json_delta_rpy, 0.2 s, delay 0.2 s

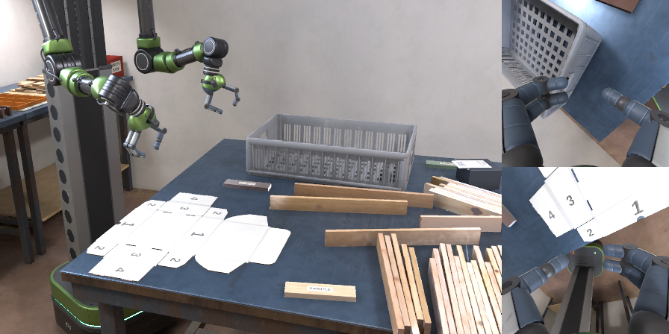R 583 -145 190, -1 14 -99, 5 -99 -14, 45, tips 0 -31 130, 12 31 130, -12 31 130. L 464 299 229, 42 27 -87, -55 -68 -48, 45, tips 0 31 130, 12 -31 131, -12 -31 131. Base. Camera 1943 -1025 717, -67 66 -34, 70 71 -1

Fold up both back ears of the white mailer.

{"right": {"position": {"x": 0.0, "y": -0.4, "z": 0.0}}, "left": {"grip": 0.36}, "base": {"forward": 28.9, "left": -56.2, "turn_left": 2.9}}
